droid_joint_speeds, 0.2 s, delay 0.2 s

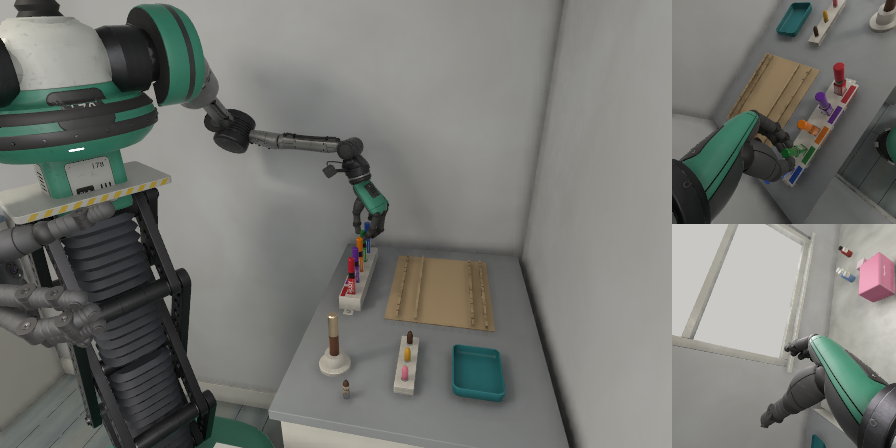R joints 0 0 4 121 36 -40 80, 535 -148 435, 59 79 17, 79 -53 -31, 96, tips 15 -12 123, 21 106 124, 4 106 125, -13 107 122, -28 104 102. L joints -31 35 35 99 51 -68 -16, 256 536 114, -28 -3 -96, -95 -11 28, 12, tips 15 -32 124, 24 -59 126, 6 -60 126, -10 -40 66, -21 -39 59. Torso joints 446. Base. Camera 931 -231 610, -65 64 -42, 71 70 -4

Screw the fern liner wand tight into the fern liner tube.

[-0.01, 0.01, 0.01, 0.01, 0.01, 0.00, 0.00, 0.00, 0.000, 0.000, 0.000, 0.000, 0.000, 0.000, 0.000, 0.000, 0.000, 0.000, 0.000, 0.000, 0.000, 0.000, 0.000, 0.09, 0.39, -0.21, -0.36, 0.77, -0.32, -2.01, 1.00, -0.004, 0.019, 0.011, 0.001, -0.006, 0.002, 0.001, -0.002, 0.007, 0.000, 0.000, -0.008, 0.000, 0.000, -0.006, 0.000, 0.000, 0.000, 0.00]
